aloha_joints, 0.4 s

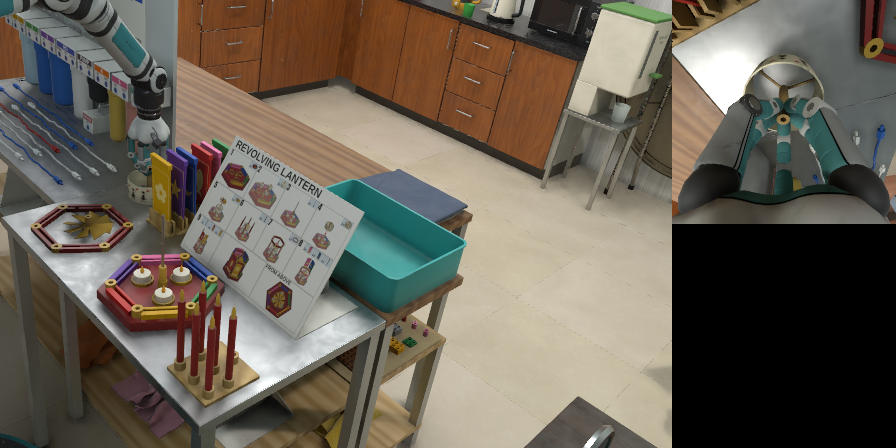R joints -16 76 60 0 44 -86, 698 186 880, 1 0 -100, -20 98 0, 13, tips 0 -15 147, 13 -4 148, 8 11 147, -9 12 147, -15 -5 147. Torso joints 883. Base. Camera -258 -1159 1715, 70 51 -50, 65 -75 14
[-0.282, 1.330, 1.045, -0.001, 0.760, -1.494, 0.08, 0.000, -0.015, 0.147, 0.013, -0.004, 0.148, 0.008, 0.011, 0.147, -0.009, 0.012, 0.147, -0.015, -0.005, 0.147, 0.883, 0.000, 0.000, 0.000]

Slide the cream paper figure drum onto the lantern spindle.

[-0.282, 1.207, 1.229, -0.002, 0.699, -1.502, 0.00, 0.000, 0.000, 0.139, -0.008, 0.003, 0.134, -0.004, -0.007, 0.134, 0.002, -0.003, 0.135, 0.006, 0.002, 0.135, 0.883, 0.000, 0.000, 0.000]
